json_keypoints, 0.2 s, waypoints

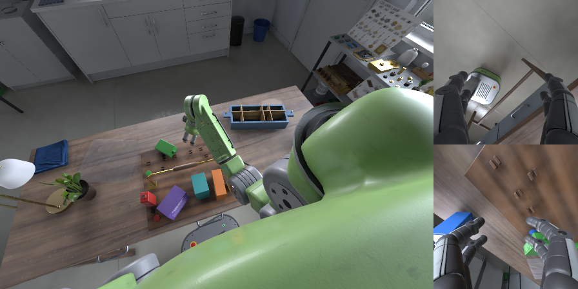R 532 -158 103, 27 5 -96, -62 77 -13, 71, tips 19 -44 147, 18 44 147, -18 43 147, -18 -44 147. L 63 598 124, 0 0 -100, 89 45 0, 126, tips 18 74 147, 18 -74 147, -18 -74 147, -18 74 147. Base. Head -30 60. Camera 89 -32 772, 43 -25 -87, -50 -87 0
{"right": {"points": [500.3, -163.9, 218.7, 560.7, -192.6, 109.1, 503.9, -122.4, 97.3], "thumb": [18.8, -43.6, 146.7], "index": [18.4, 43.5, 146.9], "middle": [-18.4, 43.0, 146.6], "ring": [-18.4, -43.5, 146.8]}, "left": {"points": [63.4, 597.8, 244.1, 128.6, 630.7, 124.0, -1.9, 565.0, 124.1], "thumb": [18.4, 74.0, 146.6], "index": [18.4, -74.1, 146.5], "middle": [-18.4, -74.1, 146.5], "ring": [-18.4, 74.1, 146.5]}, "base": [0.0, 0.0, 0.000], "head": [-0.523, 1.047]}

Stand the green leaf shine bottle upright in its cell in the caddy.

{"right": {"points": [497.8, -112.7, 213.1, 561.6, -143.0, 105.9, 508.7, -69.8, 92.6], "thumb": [18.8, -43.8, 146.7], "index": [18.4, 43.9, 146.9], "middle": [-18.4, 42.5, 146.5], "ring": [-18.4, -43.9, 146.8]}, "left": {"points": [63.3, 597.8, 244.0, 128.6, 630.7, 124.0, -1.9, 564.9, 124.0]}, "base": [0.1, 0.0, 0.000]}
